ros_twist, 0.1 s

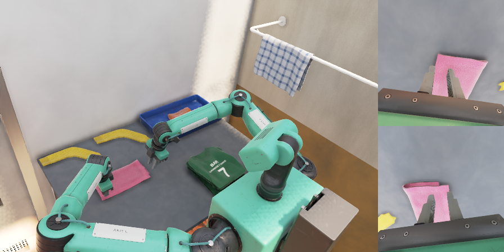R 614 35 85, 18 12 -98, -98 -1 -18, 24. L 623 281 61, 16 -13 -98, 98 -8 17, 24. Base. Camera -193 639 1100, 56 -57 -61, -66 -75 9

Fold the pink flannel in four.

right_twist: {linear: {x: 0.007, y: 0.053, z: -0.081}, angular: {x: 0.05, y: 0.06, z: -0.15}}
right_gripper: {position: 0.024}
left_twist: {linear: {x: 0.003, y: 0.008, z: -0.023}, angular: {x: -0.08, y: -0.01, z: 0.08}}
left_gripper: {position: 0.024}
cmd_vel: {linear: {x: 0.000, y: 0.000}, angular: {z: 0.00}}
